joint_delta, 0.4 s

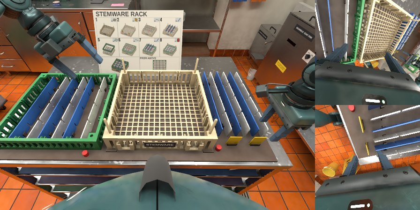R joints 114 75 -124 120 90 -78 -46, 368 -338 112, 0 0 -100, 100 -1 0, 58. L joints 106 51 -106 82 128 -74 24, 525 229 219, 0 -50 -86, 0 -86 50, 110. Torso joints 469. Base. Head 0 48. Camera 108 0 505, 67 0 -74, 0 -100 0

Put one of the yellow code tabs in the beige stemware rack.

R454497504495467534506457 L500500500500500499500500 B500500500 E500500
